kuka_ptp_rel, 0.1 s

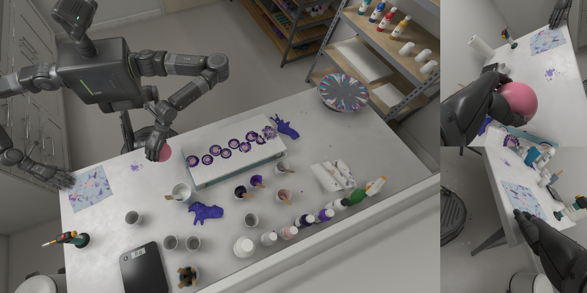R joints 1 85 -31 107 115 -34 -67, 338 -366 -14, 3 2 -100, 51 86 3, 29, tips 56 104 74, 26 143 97, 5 153 101, -17 145 98, -40 123 85. L joints 109 72 -105 130 84 -51 15, 386 197 187, 0 0 -100, -69 72 0, 76, tips 16 1 124, 21 -90 126, 4 -91 125, -13 -87 122, -28 -87 109. Torso joints 257. Base. Camera 890 395 1097, -46 9 -89, 19 98 0

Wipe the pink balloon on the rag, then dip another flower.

R: GRIP(14.3)
L: PTP_REL {A1 -1.06, A2 -6.16, A3 1.22, A4 -2.12, A5 0.77, A6 0.37, A7 -0.50}
L: GRIP(61.2)
